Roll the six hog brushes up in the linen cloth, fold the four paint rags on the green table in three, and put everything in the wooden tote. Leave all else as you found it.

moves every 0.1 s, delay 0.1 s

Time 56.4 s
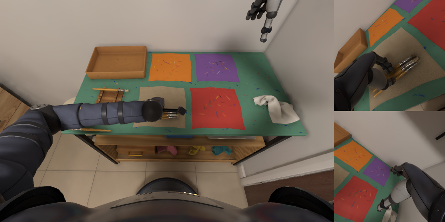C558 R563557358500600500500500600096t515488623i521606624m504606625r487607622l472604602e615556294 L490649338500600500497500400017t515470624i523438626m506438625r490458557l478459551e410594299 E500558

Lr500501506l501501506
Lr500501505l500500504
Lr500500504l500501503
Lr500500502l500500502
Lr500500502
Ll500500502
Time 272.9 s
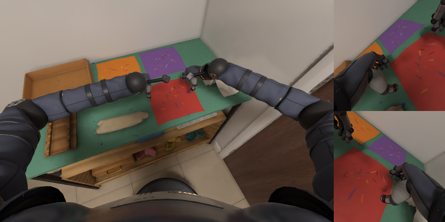C558 R525636373488599502462493592056t515511625i521582626m504582625r488583622l473584610e601584297 L476636362508599508515507401056t515489624i521418625m504418626r488417621l473415609e402587299 E500558

R495518522499494499500 L519518515499496500500
R496521515499497500500 L509520510499498500500
R498521508499499500500 L502521506499499499500
R499518503 L499519503499500499500
R499515501 L498515501
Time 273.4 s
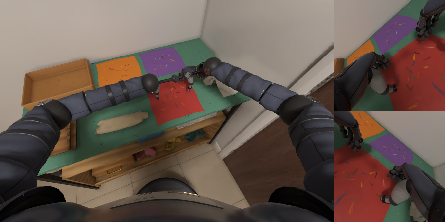C558 R522648383489599498453496588056t515511625i521582626m504582625r488583622l473584610e591586302 L485648369509599506521504402056t515489624i521418625m504418626r488417621l473415609e415592302 E500558

R499509500500500500500 L499508500
hold
hold
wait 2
R500501500 L500501500
R500502500 L500502500
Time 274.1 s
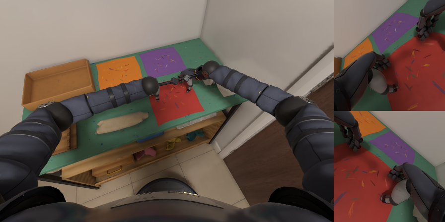C558 R522651384489599498453496588056t515511625i521582626m504582625r488583622l473584610e589588302 L484651370509599505521503402056t515489624i521418625m504418626r488417621l473415609e415594302 E500558

R500503500 L500503500
R500504500 L500504500
R500504499 L500504500
R500503499 L500504500
R500502500 L500503500
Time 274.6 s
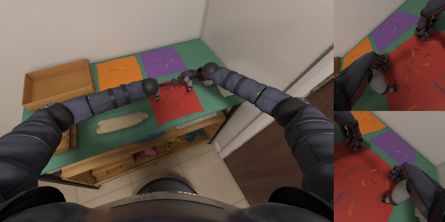C558 R522653383489599498453496588056t515511625i521582626m504582625r488583622l473584610e588589302 L484652370509599505521503402056t515489624i521418625m504418626r488417621l473415609e416595301 E500558

R500502500 L500502500
hold
hold
R500502499t500507500i500495500m500495500r500495500l500496500 L501501498t500493500i500505500m500505500r500505500l500504500
R500501498 L501501497
R501501497i500495500m500495500r500495500 L501501497i500505500m500505500l500504500
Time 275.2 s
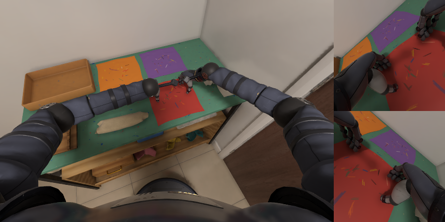C558 R522653384489599498453496588056t515511625i521582626m504582625r488583622l473584610e588589302 L484653370509599505521503402055t515488624i521418625m504418626r488417621l473415609e416595301 E500558

R501502497t500506500i500495500m500495500r500495500l500497500 L501501498t501495500i500505500m500505500r500505500l500504500
R501502497i500495500m500495500r500495500l500497500 L501501498i500505500m500505500r500505500l500504500e500498502
R501502497t501505500i500494500m500495500r500495500l500497500 L501501498t501496500i500505500m500506500r500505500l500504500
R501502497t501505500i500494500m500495500r500494500l500497500 L501501498t501496500i500505500m500506500r500505500l500504500
R500502497t501505500i500494500m500495500r500494500l500497500 L502501497i500505500m500506500r500505500l500504500
